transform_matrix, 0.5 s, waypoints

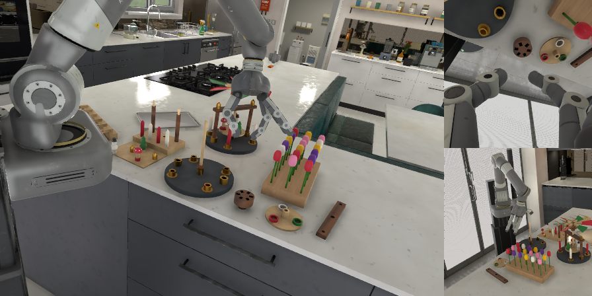R 559 -53 226, -13 -26 -96, 81 -58 5, 31, tips 0 -28 176, 30 124 157, 0 26 178, -30 124 157. Base. Camera -23 -698 569, 56 71 -43, 82 -56 14
matrix: 0.573 0.810 -0.127 0.559 0.768 -0.584 -0.262 -0.053 -0.286 0.053 -0.957 0.226; gripper: 0.031; thumb: 0.000 -0.028 0.176; index: 0.030 0.124 0.157; middle: 0.000 0.026 0.178; ring: -0.030 0.124 0.157
base: 0.000 0.000 0.000

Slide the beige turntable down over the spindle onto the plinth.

matrix: 0.884 0.324 -0.338 0.575 0.283 -0.945 -0.166 -0.093 -0.373 0.051 -0.927 0.212
